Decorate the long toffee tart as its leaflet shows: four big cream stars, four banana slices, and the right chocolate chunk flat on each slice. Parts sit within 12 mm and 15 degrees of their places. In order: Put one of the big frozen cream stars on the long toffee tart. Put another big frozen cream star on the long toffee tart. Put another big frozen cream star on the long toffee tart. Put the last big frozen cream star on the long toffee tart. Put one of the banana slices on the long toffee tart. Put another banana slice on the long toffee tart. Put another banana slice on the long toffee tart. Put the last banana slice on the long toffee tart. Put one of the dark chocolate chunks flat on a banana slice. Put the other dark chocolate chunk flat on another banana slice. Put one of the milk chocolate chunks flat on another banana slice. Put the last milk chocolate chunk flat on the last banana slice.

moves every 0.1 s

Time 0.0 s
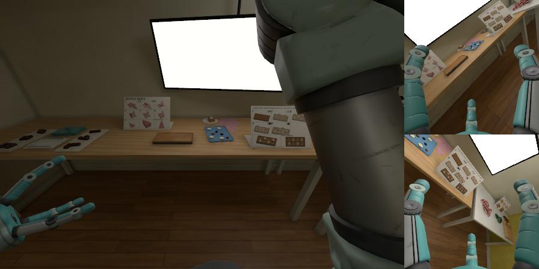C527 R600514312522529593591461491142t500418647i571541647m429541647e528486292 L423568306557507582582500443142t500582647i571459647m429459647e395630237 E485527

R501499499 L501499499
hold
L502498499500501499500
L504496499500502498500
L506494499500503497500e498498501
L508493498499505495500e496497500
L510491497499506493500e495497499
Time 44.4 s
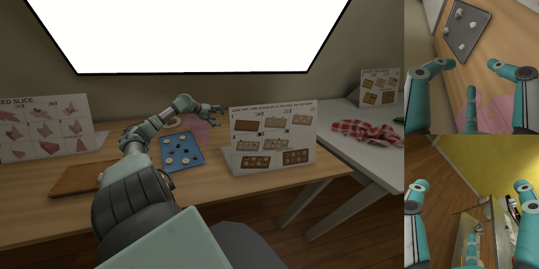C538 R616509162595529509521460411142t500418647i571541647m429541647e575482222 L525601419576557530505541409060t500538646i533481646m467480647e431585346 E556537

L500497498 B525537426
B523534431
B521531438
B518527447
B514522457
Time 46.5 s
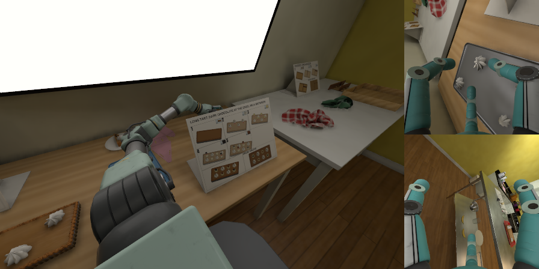C538 R616509162595529509521460411142t500418647i571541647m429541647e574482223 L526602420577557529504541409062t500539646i534480646m466480646e438585352 E556537

L536520516500510500500
L529514511500508499500
hold
L505500500
L500498499501500500500
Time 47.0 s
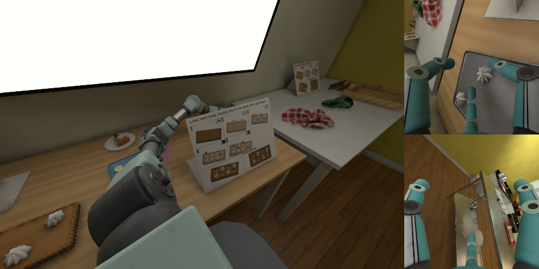C538 R616509161595529509521460411142t500418647i571541647m429541647e573482222 L537609425580557520494541409065t500540646i535480646m465479647e451589355 E556537

hold
hold
L508505506500496499500
L514512512501493499500
L514520512500497500500
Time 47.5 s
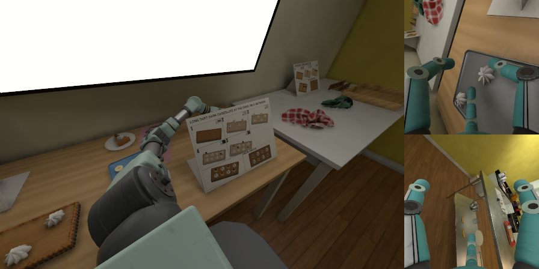C538 R616509161595529509521460411142t500418647i571541647m429541647e574482223 L539610427579557523497541409065t500540646i535480646m465479647e454590355 E556537

L509523509500502501500
L504521504500505501500
L502517500
L501510498
hold
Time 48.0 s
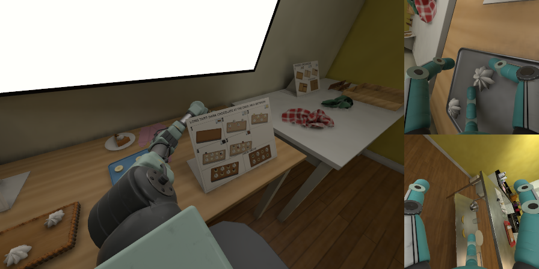C538 R616509161595529509521460411142t500418647i571541647m429541647e574482222 L541618429579557521494541409065t500540646i535480646m465479647e461593355 E556537

hold
L499500499
hold
hold
L499502499t500492500i493504500m507505500
L498504499t500489500i490506500m510506500
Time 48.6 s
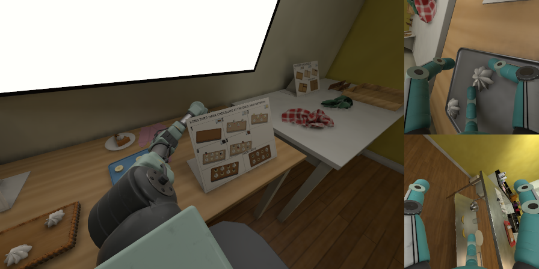C538 R616509162595529509521460411142t500418647i571541647m429541647e574482223 L541619429580557521494541409061t500538646i533481646m466480647e461594356 E556537

L498504499t500489500i490506500m510506500
Lt500501500i500500499m501502499
L499498498t500499499i499501499m505506497
L499493498t500498498i497502498m508508496
L499485498t500497499m507507497
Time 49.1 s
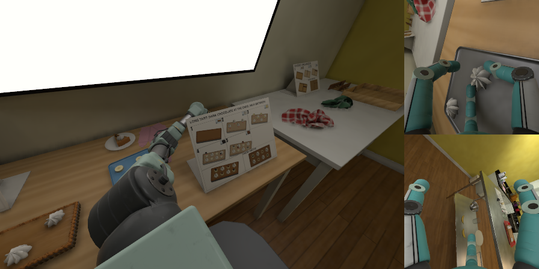C538 R616509162595529509521460411142t500418647i571541647m429541647e574482223 L541620429580557521495541409048t500531646i526485645m471481646e461594355 E556537

L499476499501497500500t500493499i495503499m507508498
L500470498501491500500
L500468496501486499500
L502466490500488498500
L503465484
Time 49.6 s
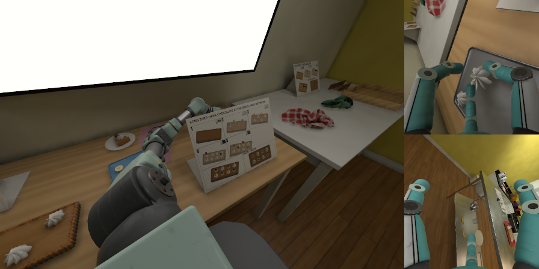C538 R616509161595529509521460411142t500418647i571541647m429541647e574482222 L541611429577557529504542409042t500531646i521488644m473482646e454590355 E556537

L499472473500498499500e479491498
L495483465500501501500
L494492470500502501500
hold
Lt500494498m505509498
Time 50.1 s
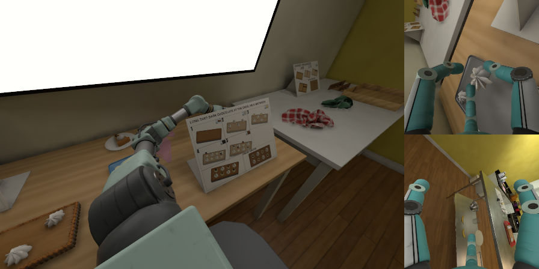C538 R616509161595529509521460411142t500418647i571541647m429541647e574482223 L540603419576557531506542409042t500531646i520488644m473482646e445587354 E556537

hold
hold
hold
B499498503
B497494511
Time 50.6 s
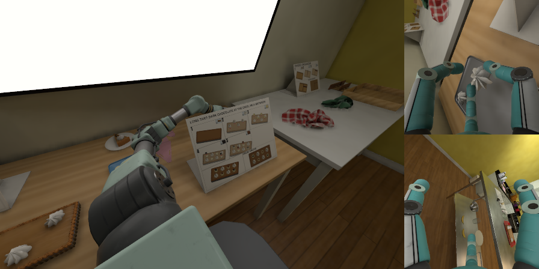C538 R616509161595529509521460411142t500418647i571541647m429541647e574482222 L540603418576557531506541409042t500531646i520488644m472483647e445587354 E556537

L499497498 B493487524
B490480537
B487474548
B485469557
B482464565
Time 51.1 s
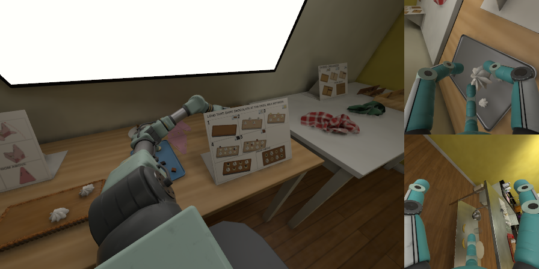C538 R616509161595529509521460411142t500418647i571541647m429541647e574481221 L540602418576557531506541409042t500531646i520488644m472483647e445586354 E556537

B481460572
B481458576
L500498498 B480457578
B480457577
B481459574
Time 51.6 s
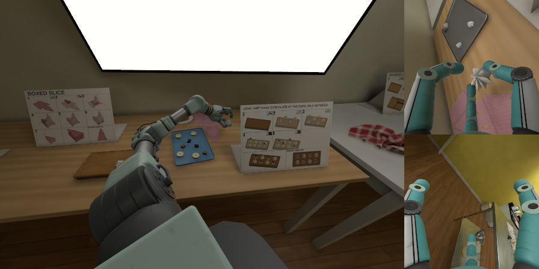C538 R616509161595529509521460411142t500418647i571541647m429541647e574482223 L540603418576557530506541409042t500531646i520488644m472483647e445587354 E556537

B482462569
B484466563
B486470554
B488476543
B491483531
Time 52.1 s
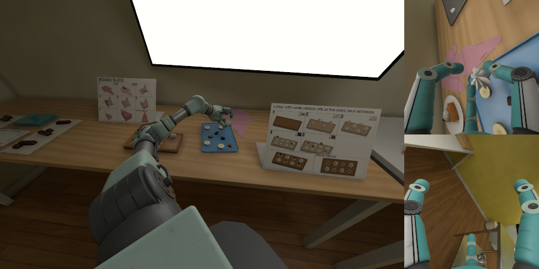C538 R616509162595529509521460411142t500418647i571541647m429541647e574482224 L540603419576557531506541409042t500531646i520488644m472483647e445587355 E556537

B495490519
hold
hold
hold
hold
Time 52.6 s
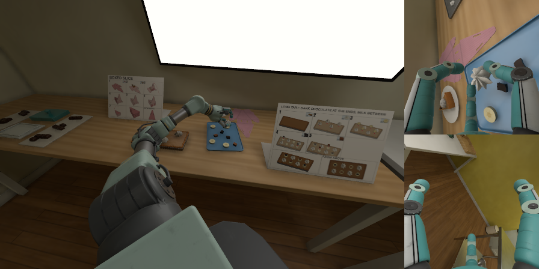C538 R616509162595529509521460411142t500418647i571541647m429541647e574482223 L540603418576557530506541409042t500531646i520488644m472483647e445587354 E556537

hold
hold
hold
hold
L487498500500501500500
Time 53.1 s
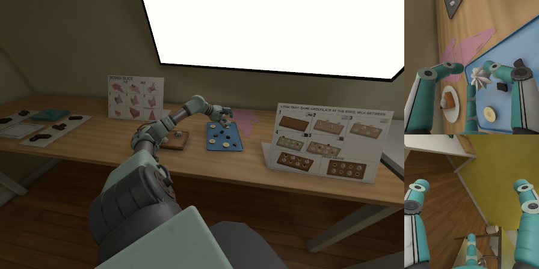C538 R616509162595529509521460411142t500418647i571541647m429541647e574482223 L540603418576557531506541409042t500531646i520488644m472483647e445587354 E556537

L472497501500503499500
L453495502500504499500
L441495502500504498500e466495486
L433495503e466503481
L430494502501500499500
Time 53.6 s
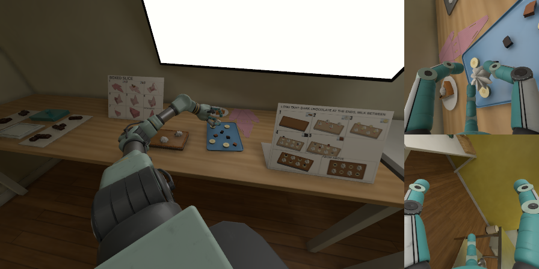C538 R616509161595529509521460411142t500418647i571541647m429541647e574482223 L525602419578556527503541409042t500531646i520488644m472483647e433585349 E556537

L428494500501496499500m505509497
L427492496501492500500
L427491489500487500500
L428489483500482501500
L428490481499478501500
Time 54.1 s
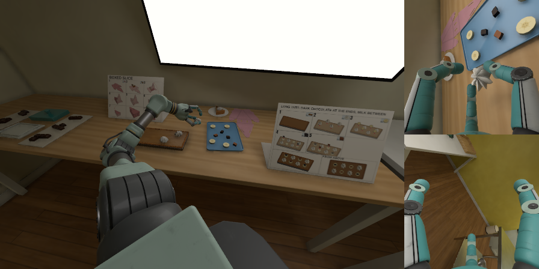C538 R616509161595529509521460411142t500418647i571541647m429541647e574482223 L493599418575555537514542410043t500531646i520488644m471483646e420592337 E556537

L427492483499476502500
L427494485499475502500
L427495487499475502500e479514462
L427496488498475502500e482512465
L427497490498476501500
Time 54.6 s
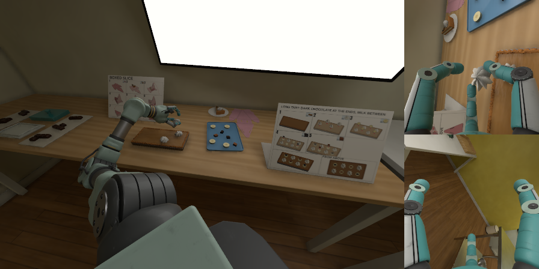C538 R616509162595529509521460411142t500418647i571541647m429541647e574482223 L462597413557557559543541419043t500531646i520488644m471483646e409598320 E556537

L429499490498478501500
L433502491498480501500
L447510492499486501500
L463517494
L480515496
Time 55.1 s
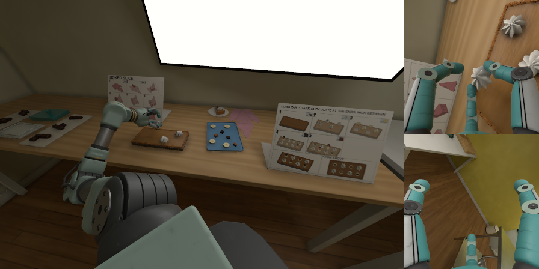C538 R616509162595529509521460411142t500418647i571541647m429541647e575482223 L438599410541559570560540431043t500531646i520488644m471483646e405601310 E556537

L491508498500499501500
hold
hold
hold
L502507503
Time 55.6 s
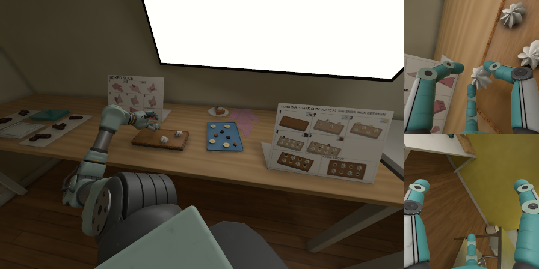C538 R616509162595529509521460411142t500418647i571541647m429541647e574482223 L435602410539559570561540432043t500531646i520488644m471483646e405602308 E556537

L504516507
L504523508
L502523505e512515500
L501520501e511515498
L500515499
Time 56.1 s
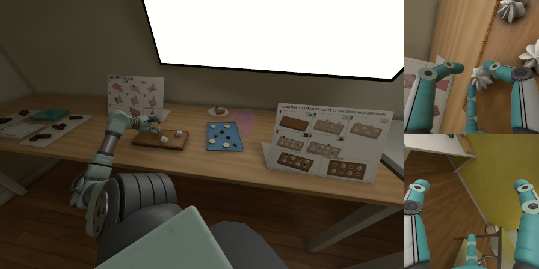C538 R616509162595529509521460411142t500418647i571541647m429541647e574482223 L436611412539559570561540432043t500531646i520488644m471483646e409607308 E556537

L500512498
L500508499
L500505499
hold
hold
